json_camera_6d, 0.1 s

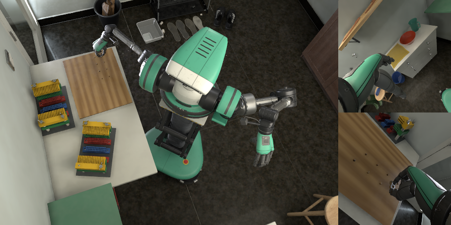R -462 -394 2025, -7 41 91, -84 47 -27, 4, tips 15 34 124, 15 61 125, 6 44 68, -9 40 60, -21 40 55. L 389 182 1359, -8 42 91, -7 -91 41, 96, tips 15 12 123, 21 -106 124, 4 -106 125, -13 -107 122, -28 -104 102. Base. Camera 1766, 7 -41 -91
{"right": {"position": [-0.462, -0.394, 2.025], "rotation": [0.534, 0.786, -0.311, -0.843, 0.466, -0.271], "gripper": 0.004, "thumb": [0.015, 0.034, 0.124], "index": [0.015, 0.061, 0.125], "middle": [0.006, 0.044, 0.068], "ring": [-0.009, 0.040, 0.060], "little": [-0.021, 0.040, 0.055]}, "left": {"position": [0.389, 0.182, 1.359], "rotation": [-0.995, 0.033, -0.098, -0.070, -0.909, 0.411], "gripper": 0.096, "thumb": [0.015, 0.012, 0.123], "index": [0.021, -0.106, 0.124], "middle": [0.004, -0.106, 0.125], "ring": [-0.013, -0.107, 0.122], "little": [-0.028, -0.104, 0.102]}, "base": [0.000, 0.000, 0.000]}

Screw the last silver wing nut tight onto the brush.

{"right": {"position": [-0.462, -0.360, 1.994], "rotation": [0.606, 0.742, -0.286, -0.793, 0.532, -0.297], "gripper": 0.000, "thumb": [0.016, 0.043, 0.122], "index": [0.016, 0.052, 0.123], "middle": [0.006, 0.044, 0.065], "ring": [-0.009, 0.040, 0.057], "little": [-0.021, 0.041, 0.053]}, "left": {"position": [0.389, 0.183, 1.359], "rotation": [-0.995, 0.033, -0.098, -0.070, -0.909, 0.411], "gripper": 0.096, "thumb": [0.015, 0.012, 0.123], "index": [0.021, -0.106, 0.124], "middle": [0.004, -0.106, 0.125], "ring": [-0.013, -0.107, 0.122], "little": [-0.028, -0.104, 0.102]}, "base": [0.000, 0.000, 0.000]}
